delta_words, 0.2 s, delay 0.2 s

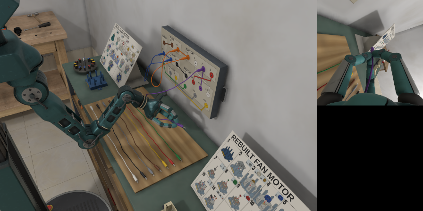R 82 737 781, 81 25 -54, -33 -56 -76, 0, tips 0 -4 152, 12 7 150, -5 3 153. Base. Camera 1766, 1 63 77, 100 -2 0

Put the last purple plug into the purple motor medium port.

R left 4 up 29 away 20 tipnear 7 ccw 16 tipright 3t500510495i490494494m515491490 B500500500
